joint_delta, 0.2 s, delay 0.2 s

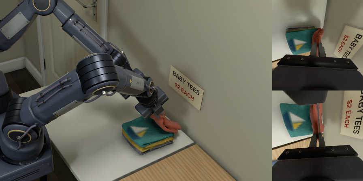R joints 36 31 32 109 -65 21 -52, 546 -264 169, 53 13 -84, 85 -2 53, 7. L joints -41 59 0 81 -57 33 -11, 549 -157 168, 52 -15 -84, 85 -2 53, 6. Torso joints 538. Base. Camera -245 -1150 1152, 49 64 -60, 82 -57 6

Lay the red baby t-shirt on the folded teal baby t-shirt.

R482492460528450457553499 L487502490523470487544499 B500500500
